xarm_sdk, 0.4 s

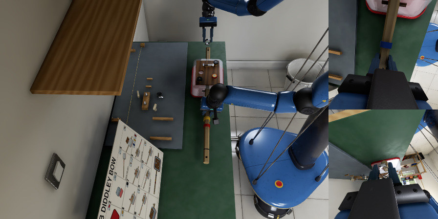R 391 -505 83, 15 65 -75, -96 26 3, 29. L 512 -45 52, 9 -30 -95, -95 26 -17, 23. Base. Camera 755 706 1142, -4 -60 -80, -98 16 -8
right.set_servo_cartesian([391.4, -504.6, 83.4, 177.5, 41.5, -106.8])
right.set_gripper_position(258)
left.set_servo_cartesian([511.9, -45.3, 52.3, -169.8, -14.9, -107.9])
left.set_gripper_position(210)
base.move(0.0, 0.0, 0.0)

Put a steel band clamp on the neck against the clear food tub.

right.set_servo_cartesian([390.7, -502.9, 71.6, 177.5, 41.5, -106.8])
right.set_gripper_position(227)
left.set_servo_cartesian([511.9, -45.2, 52.2, -169.9, -14.9, -107.8])
left.set_gripper_position(111)
base.move(-0.1, 0.0, 0.0)
